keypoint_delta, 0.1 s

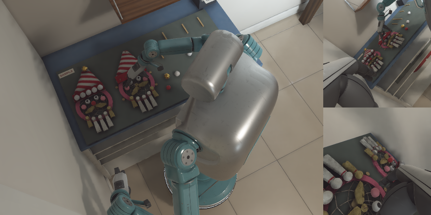R -159 1487 782, 0 100 0, -88 0 -47, 71, tips 15 -12 123, 15 105 124, 6 43 74. L -168 1272 214, 0 100 0, 29 0 -96, 96, tips 15 12 123, 21 -106 124, 4 -106 125. Base. Camera 1553, -2 92 39, 100 2 0

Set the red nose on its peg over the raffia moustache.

R512492499485500490517500510t500516501i500489501m500500500
